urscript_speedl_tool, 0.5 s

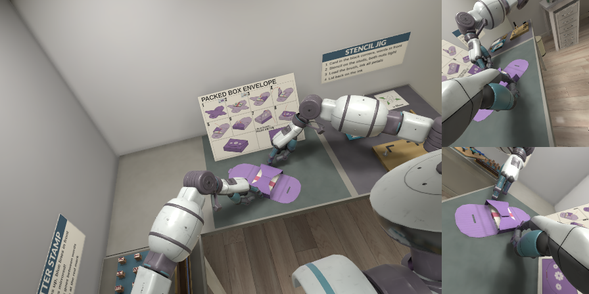R 85 971 831, -1 100 -1, -98 -2 -18, 0, tips 45 96 117, 39 135 150, 7 50 80. L -112 973 625, 1 100 0, -85 1 -53, 0, tips 44 -96 117, 40 -135 150, 8 -50 81. Base. Camera 991, -14 71 69, 98 20 0

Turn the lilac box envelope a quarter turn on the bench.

speedl(in_tool([0.004, 0.078, 0.002, 0.00, 0.00, 0.19]), a=5) # right
rq_move(255) # right
set_thumb([0.000, 0.000, 0.000]) # right
set_index([0.002, 0.001, -0.001]) # right
set_middle([0.000, 0.000, 0.000]) # right
speedl(in_tool([0.029, -0.071, 0.001, 0.00, 0.01, 0.19]), a=5) # left
rq_move(255) # left
set_thumb([0.000, 0.000, 0.000]) # left
set_index([0.000, -0.003, -0.001]) # left
set_middle([0.000, 0.000, 0.000]) # left
set_base([0.000, 0.000, 0.000])
